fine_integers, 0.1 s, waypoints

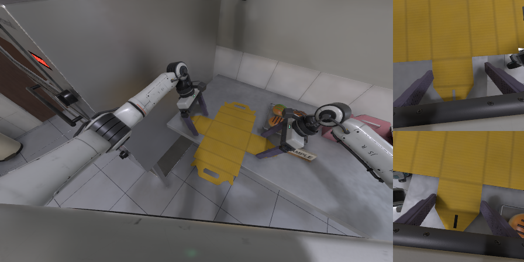R 469 -262 19, 14 35 -93, 93 -37 0, 111. L 562 19 36, -12 -36 -93, -95 30 0, 128. Base. Camera 144 6 524, 60 5 -80, 8 -100 0
46941,-26209,1866,-23890,-16243,-4704,11091,56152,1914,3589,16599,-22680,3224,12800,0,0,0

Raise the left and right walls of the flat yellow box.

46697,-27748,1766,-23351,-16881,-4570,10900,56148,1933,1373,16535,-22689,3368,12800,2,-1,8
